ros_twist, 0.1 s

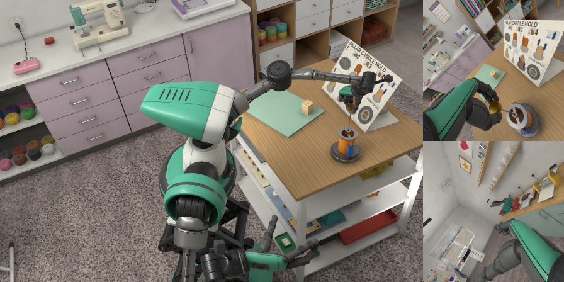R 352 -363 513, 53 85 9, 85 -52 -4, 96, tips 15 -12 123, 21 106 124, 4 106 125, -13 107 122, -28 104 102. L 564 437 279, 0 1 -100, 43 -90 -1, 22, tips 15 -26 124, 24 -63 126, 6 -64 125, -10 -43 56, -22 -42 51. Base. Camera 368 -942 1369, -23 71 -67, 97 18 -14

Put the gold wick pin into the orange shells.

right_twist: {linear: {x: 0.000, y: 0.000, z: 0.000}, angular: {x: 0.00, y: 0.00, z: 0.00}}
right_gripper: {position: 0.096}
right_thumb: {thumb_x: 0.000, thumb_y: 0.000, thumb_z: 0.000}
right_index: {index_x: 0.000, index_y: 0.000, index_z: 0.000}
right_middle: {middle_x: 0.000, middle_y: 0.000, middle_z: 0.000}
right_ring: {ring_x: 0.000, ring_y: 0.000, ring_z: 0.000}
right_little: {little_x: 0.000, little_y: 0.000, little_z: 0.000}
left_twist: {linear: {x: 0.001, y: -0.001, z: -0.085}, angular: {x: 0.00, y: 0.00, z: 0.00}}
left_gripper: {position: 0.007}
left_thumb: {thumb_x: 0.000, thumb_y: 0.000, thumb_z: 0.000}
left_index: {index_x: 0.000, index_y: 0.000, index_z: 0.000}
left_middle: {middle_x: 0.000, middle_y: 0.000, middle_z: 0.000}
left_ring: {ring_x: 0.000, ring_y: 0.000, ring_z: 0.000}
left_little: {little_x: 0.000, little_y: 0.000, little_z: 0.000}
cmd_vel: {linear: {x: 0.000, y: 0.000}, angular: {z: 0.00}}
